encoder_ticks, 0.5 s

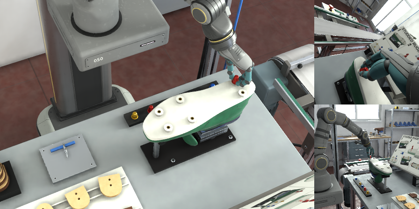R joints -19 10 6 111 2 23 -4, 477 212 205, -1 0 -100, 89 46 0, 7, tips 12 29 104, 20 47 105, 5 51 106. Torso joints 570. Base. Camera 1104 -370 1223, -51 29 -81, 44 90 5
1836,2161,2121,3310,2070,2304,2002,7,12,29,104,20,47,105,5,51,106,570,0,0,2048

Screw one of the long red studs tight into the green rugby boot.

1389,2270,1780,3187,1661,2607,2994,0,14,41,100,18,41,103,5,42,102,571,0,0,2048
